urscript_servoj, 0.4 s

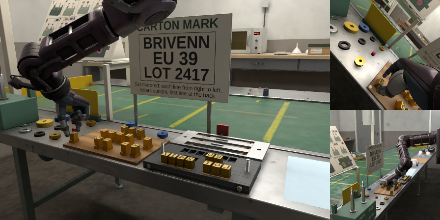R joints 87 -7 -118 106 -136 80 -62, 387 149 34, -1 -2 -100, 99 15 -1, 14, tips 13 21 105, 13 59 105, 5 36 62, -9 34 55, -18 33 50. Torso joints 618. Base. Camera -54 -371 242, 84 48 -24, 49 -87 -1
servoj([1.5132, -0.1277, -2.0527, 1.8419, -2.3756, 1.4007, -1.0846])
rq_move(210)
set_thumb([0.013, 0.021, 0.105])
set_index([0.013, 0.059, 0.105])
set_middle([0.005, 0.036, 0.062])
set_ring([-0.009, 0.034, 0.055])
set_little([-0.018, 0.033, 0.050])
set_torso([0.618])
set_base([0.000, 0.000, 0.0000])

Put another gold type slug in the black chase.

servoj([1.4724, -0.1233, -2.0549, 1.8243, -2.4110, 1.4077, -1.0949])
rq_move(247)
set_thumb([0.013, 0.029, 0.105])
set_index([0.013, 0.051, 0.105])
set_middle([0.005, 0.037, 0.061])
